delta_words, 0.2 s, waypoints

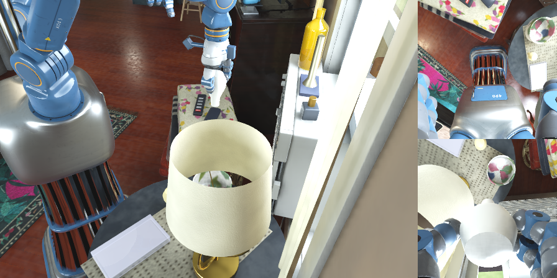R 23 417 752, 0 100 -1, 39 1 92, 50, tips 0 -37 116, 16 35 117, -15 36 117. L -158 334 1116, 0 100 0, 51 0 -86, 115, tips 0 72 116, 15 -71 117, -15 -71 117. Camera 1001, 1 64 77, 100 -1 0

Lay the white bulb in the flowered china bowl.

R down 63 away 10 tipaway 1 cw 13 close 15t500509497i500492498m501492498 L right 0
